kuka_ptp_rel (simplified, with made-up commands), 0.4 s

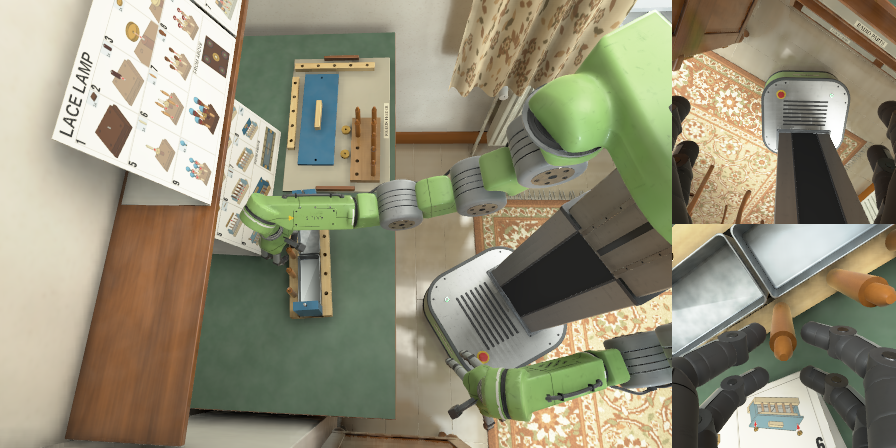R joints 23 31 26 47 135 130 76, 614 -411 94, 1 2 -100, 82 57 2, 24, tips 18 -20 147, 18 20 146, -18 20 146, -18 -20 146. L joints -16 -56 96 79 105 165 -149, 373 119 177, 0 0 -100, 0 -100 0, 126, tips 18 74 147, 18 -74 147, -18 -74 147, -18 74 147. Torso joints 750. Base. Camera 559 -8 1213, -9 -33 -94, -88 46 -8

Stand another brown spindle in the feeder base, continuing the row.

R: PTP_REL {A1 0.60, A2 -3.78, A3 10.10, A4 0.22, A5 -7.89, A6 10.71, A7 -9.49}
R: GRIP(25.3)
R: SET_ring({ring_x 0.0, ring_y -0.9, ring_z 0.0})
L: PTP_REL {A1 -0.02, A2 -0.06, A3 0.03, A4 0.04, A5 -0.02, A6 0.01, A7 0.00}
